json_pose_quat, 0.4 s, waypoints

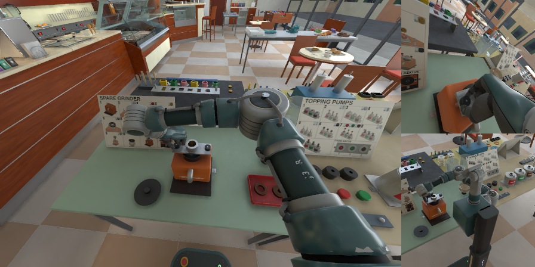R 480 144 199, 0 1 -100, 68 -73 0, 9, tips 15 30 124, 15 63 125, 6 45 63, -10 43 56, -22 41 51. Base. Head 6 46. Camera 134 7 637, 69 7 -72, 10 -99 0
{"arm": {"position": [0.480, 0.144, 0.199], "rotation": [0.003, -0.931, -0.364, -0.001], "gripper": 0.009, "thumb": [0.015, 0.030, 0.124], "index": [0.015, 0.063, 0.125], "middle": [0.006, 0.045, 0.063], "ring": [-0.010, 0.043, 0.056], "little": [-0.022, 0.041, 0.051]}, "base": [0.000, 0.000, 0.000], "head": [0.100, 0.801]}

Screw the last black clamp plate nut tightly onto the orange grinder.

{"arm": {"position": [0.480, 0.145, 0.200], "rotation": [0.003, -0.986, -0.168, -0.001], "gripper": 0.000, "thumb": [0.023, 0.061, 0.111], "index": [0.021, 0.034, 0.112], "ring": [-0.010, 0.044, 0.055], "little": [-0.021, 0.041, 0.051]}}
